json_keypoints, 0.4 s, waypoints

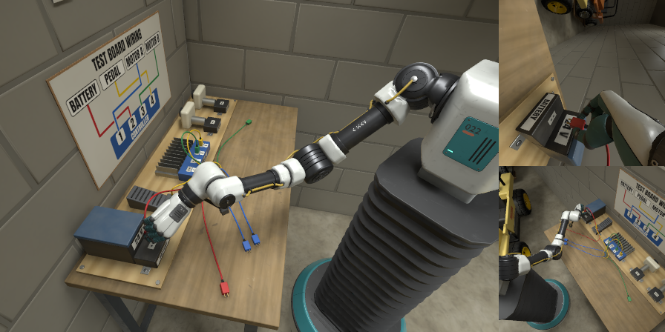R 679 -457 123, 49 -60 -64, 78 62 2, 7, tips 15 32 124, 15 63 125, 6 45 65, -10 42 58, -22 41 52. Base. Camera 784 20 782, -51 -53 -68, -76 65 6
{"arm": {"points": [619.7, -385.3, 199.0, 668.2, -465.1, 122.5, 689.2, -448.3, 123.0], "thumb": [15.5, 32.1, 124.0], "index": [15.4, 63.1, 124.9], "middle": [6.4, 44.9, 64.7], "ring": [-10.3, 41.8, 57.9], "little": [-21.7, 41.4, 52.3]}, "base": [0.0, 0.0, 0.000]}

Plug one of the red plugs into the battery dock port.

{"arm": {"points": [620.5, -382.7, 178.4, 671.7, -463.7, 105.4, 687.3, -451.2, 105.3], "thumb": [15.5, 38.3, 122.3], "index": [15.9, 57.5, 123.9], "middle": [6.3, 44.5, 65.0], "ring": [-10.5, 42.0, 57.8], "little": [-21.3, 41.4, 52.1]}}
